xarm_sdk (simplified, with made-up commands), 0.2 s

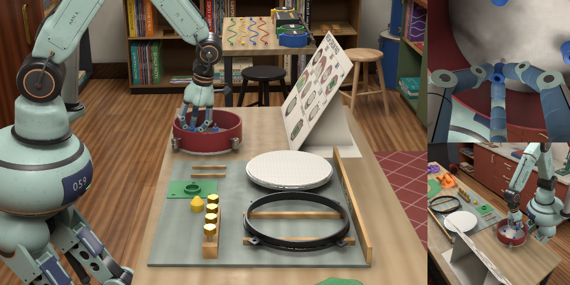R 304 226 901, -26 6 -96, 36 -92 -16, 13, tips 0 -15 146, 12 7 146, -13 7 146. Base. Camera 995 -1306 1538, -35 86 -38, 93 37 -3
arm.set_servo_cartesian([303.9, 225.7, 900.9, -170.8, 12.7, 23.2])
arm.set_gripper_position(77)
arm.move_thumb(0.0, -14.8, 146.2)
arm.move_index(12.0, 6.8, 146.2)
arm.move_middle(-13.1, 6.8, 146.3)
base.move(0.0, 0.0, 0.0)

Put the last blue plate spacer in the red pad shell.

arm.set_servo_cartesian([303.9, 225.7, 887.9, -170.8, 12.7, 23.3])
arm.set_gripper_position(0)
arm.move_thumb(0.0, -8.6, 143.3)
arm.move_index(3.6, 2.2, 141.7)
arm.move_middle(-3.9, 2.0, 141.6)
base.move(0.0, -0.1, 0.0)
